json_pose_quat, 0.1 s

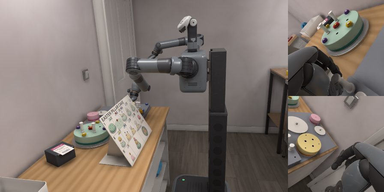R 458 -457 322, -1 0 -100, 90 43 -1, 22, tips 17 20 124, 26 73 125, 6 43 75, -13 40 67. L 509 90 95, -2 10 -99, -40 -91 -9, 2, tips 15 -34 123, 25 -60 124, 6 -44 69, -13 -40 60. Base. Camera -22 1496 671, 26 -92 -29, -96 -25 -8
{"right": {"position": [0.458, -0.457, 0.322], "rotation": [0.003, -0.535, -0.845, 0.003], "gripper": 0.022, "thumb": [0.017, 0.020, 0.124], "index": [0.026, 0.073, 0.125], "middle": [0.006, 0.043, 0.075], "ring": [-0.013, 0.040, 0.067]}, "left": {"position": [0.509, 0.090, 0.095], "rotation": [0.047, -0.978, 0.204, 0.018], "gripper": 0.002, "thumb": [0.015, -0.034, 0.123], "index": [0.025, -0.060, 0.124], "middle": [0.006, -0.044, 0.069], "ring": [-0.013, -0.040, 0.060]}, "base": [0.000, 0.000, 0.000]}

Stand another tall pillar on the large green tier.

{"right": {"gripper": 0.023, "thumb": [0.017, 0.019, 0.124], "middle": [0.006, 0.044, 0.074], "ring": [-0.013, 0.040, 0.066]}, "left": {"position": [0.510, 0.091, 0.120], "gripper": 0.000, "thumb": [0.020, -0.050, 0.118], "index": [0.024, -0.044, 0.118], "middle": [0.006, -0.044, 0.067], "ring": [-0.013, -0.040, 0.059]}}
